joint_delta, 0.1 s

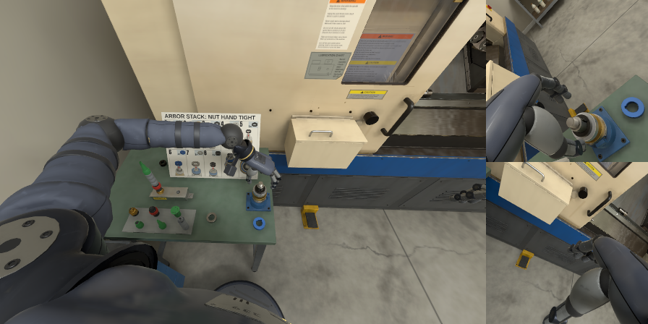R joints 5 67 19 130 71 -89 22, 423 -359 345, 0 0 -100, 98 17 0, 96, tips 15 -12 123, 21 106 124, 4 106 125, -13 107 122, -28 104 102. L joints 71 48 -90 107 88 -45 -25, 471 99 166, 1 0 -100, -22 98 0, 68, tips 15 -5 124, 24 -88 126, 6 -88 125, -10 -40 66, -21 -39 59. Torso joints 852. Base. Head 22 50. Camera 122 29 699, 60 24 -77, 37 -93 0

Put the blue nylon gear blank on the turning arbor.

R501501499500500500500500t500500500r500500500l500500500 L472508479563390529616501t500501500i501499500m500499500r500500500l500500499
